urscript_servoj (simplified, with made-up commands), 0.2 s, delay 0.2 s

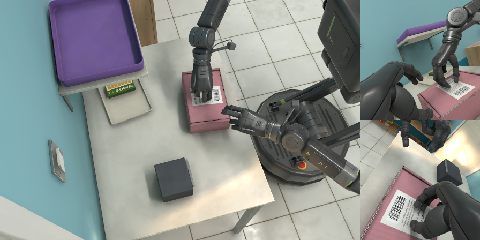R joints 102 26 -101 78 115 -49 -34, 563 -22 93, 0 0 -100, 22 97 0, 25, tips 15 27 125, 24 66 125, 6 67 125, -10 41 66, -21 39 59. L joints 47 61 -49 124 40 -23 47, 505 119 152, 36 -58 -73, -73 31 -61, 59, tips 15 -10 124, 23 -84 125, 6 -84 125, -10 -40 66, -21 -39 60. Torso joints 202. Base. Camera 809 612 1249, -10 -43 -90, -97 25 -2
right: servoj([1.7730, 0.4570, -1.7667, 1.3700, 2.0109, -0.8523, -0.6000])
right: rq_move(190)
right: set_thumb([0.015, 0.027, 0.125])
right: set_index([0.024, 0.066, 0.125])
right: set_middle([0.006, 0.067, 0.125])
right: set_ring([-0.010, 0.041, 0.066])
right: set_little([-0.021, 0.039, 0.059])
left: servoj([0.8282, 1.0666, -0.8523, 2.1576, 0.7061, -0.3943, 0.8290])
left: rq_move(97)
left: set_thumb([0.015, -0.010, 0.124])
left: set_index([0.023, -0.084, 0.125])
left: set_middle([0.006, -0.084, 0.125])
left: set_ring([-0.010, -0.040, 0.066])
left: set_little([-0.021, -0.039, 0.060])
set_torso([0.202])
set_base([0.000, 0.000, 0.0000])

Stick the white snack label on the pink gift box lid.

right: servoj([1.7522, 0.4519, -1.7682, 1.3606, 2.0011, -0.8414, -0.6086])
right: set_middle([0.006, 0.067, 0.126])
right: set_ring([-0.011, 0.041, 0.066])
left: servoj([1.2442, 1.2306, -1.3021, 2.0465, 1.4291, -0.1333, 0.2804])
set_base([0.000, 0.000, 0.0003])
